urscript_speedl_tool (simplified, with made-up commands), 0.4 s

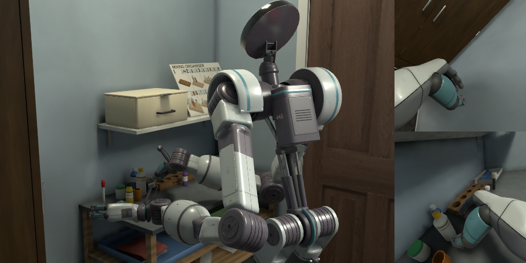R -206 627 2077, -69 69 24, 32 -1 95, 65, tips 21 15 153, 30 101 154, 5 101 154. L -380 620 1647, -77 18 62, 64 9 77, 22, tips 21 -37 154, 30 -80 155, 6 -79 155. Base. Camera 718, 0 19 98, 100 0 0

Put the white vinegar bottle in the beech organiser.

right: speedl(in_tool([0.038, -0.001, 0.059, 0.00, 0.00, 0.00]), a=5)
right: rq_move(116)
right: set_thumb([0.000, 0.000, 0.000])
right: set_index([0.000, 0.000, 0.000])
right: set_middle([0.000, 0.000, 0.000])
left: speedl(in_tool([0.000, 0.000, 0.000, 0.00, 0.00, 0.00]), a=5)
left: rq_move(208)
left: set_thumb([0.000, 0.000, 0.000])
left: set_index([0.000, 0.000, 0.000])
left: set_middle([0.000, 0.000, 0.000])
set_base([0.000, 0.000, 0.000])
